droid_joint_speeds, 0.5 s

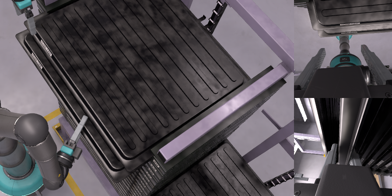R joints 161 32 108 131 78 105 100, 287 -337 1493, 86 50 5, 5 1 -100, 24. L joints 161 4 -117 57 -21 115 -128, 281 -6 1699, 0 0 -100, 0 -100 0, 80. Torso joints 575. Camera 54 -743 2739, 34 26 -90, 79 -60 13

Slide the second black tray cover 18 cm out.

[0.01, 0.09, -0.17, 0.03, -0.18, 0.06, -0.15, 1.00, -0.01, 0.00, 0.00, -0.01, 0.00, 0.00, -0.01, 0.00, 0.000]
